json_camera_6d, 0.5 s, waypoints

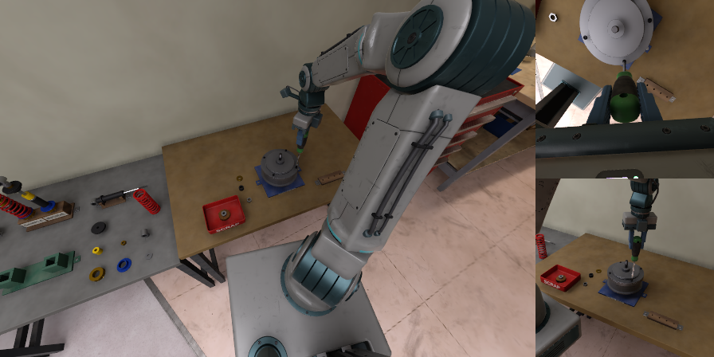R 121 -142 735, -2 56 83, 52 -70 49, 31. Base. Head -12 55. Camera 797, 0 -57 -82
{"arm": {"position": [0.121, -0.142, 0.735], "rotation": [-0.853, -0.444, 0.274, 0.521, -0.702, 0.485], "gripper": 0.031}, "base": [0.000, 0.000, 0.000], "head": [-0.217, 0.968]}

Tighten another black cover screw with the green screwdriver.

{"arm": {"position": [0.121, -0.147, 0.728], "rotation": [-0.908, 0.328, -0.260, -0.418, -0.753, 0.509], "gripper": 0.022}, "base": [0.000, 0.000, 0.000], "head": [-0.216, 0.968]}
